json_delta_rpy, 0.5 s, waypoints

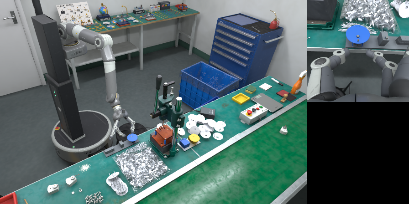R 3 -765 775, -17 -80 -58, -98 20 2, 44, tips 0 -35 176, 30 125 157, 0 33 178, -30 122 159. Base. Camera -679 -1672 1937, 56 55 -62, 71 -70 3

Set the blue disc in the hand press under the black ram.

{"arm": {"position": {"x": -4.9, "y": -32.4, "z": -2.6}, "thumb": {"thumb_x": 0.0, "thumb_y": -0.1, "thumb_z": -0.1}, "index": {"index_x": 0.0, "index_y": 0.0, "index_z": 0.2}, "middle": {"middle_x": 0.0, "middle_y": 0.1, "middle_z": -0.1}, "ring": {"ring_x": 0.0, "ring_y": 3.2, "ring_z": -3.0}}, "base": {"forward": 0.1, "left": 0.0, "turn_left": 0.0}}
